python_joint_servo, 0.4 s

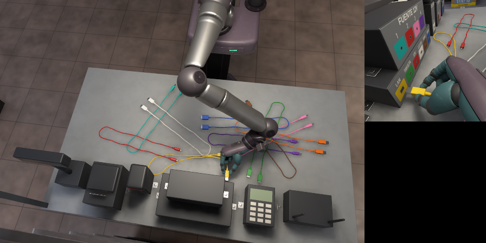R joints 6 91 56 88 50 -99 16, 606 127 839, 70 -5 -71, -1 -100 6, 3, tips 17 33 124, 17 58 126, 6 46 62, -10 43 56, -22 42 50. Torso joints 757. Base. Camera 884 68 1950, -38 -13 -91, -17 98 -7
arm.servo_j([0.106, 1.587, 0.975, 1.528, 0.873, -1.732, 0.287])
arm.gripper.move(0.003)
arm.move_thumb(0.017, 0.033, 0.124)
arm.move_index(0.017, 0.058, 0.126)
arm.move_middle(0.006, 0.046, 0.062)
arm.move_ring(-0.010, 0.043, 0.056)
arm.move_little(-0.022, 0.042, 0.050)
torso.move(0.757)
base.move(0.000, 0.000, 0.000)

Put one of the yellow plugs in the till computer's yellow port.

arm.servo_j([0.087, 1.600, 0.995, 1.467, 0.903, -1.744, 0.285])
arm.gripper.move(0.000)
arm.move_thumb(0.019, 0.050, 0.119)
arm.move_index(0.019, 0.041, 0.120)
arm.move_ring(-0.010, 0.044, 0.055)
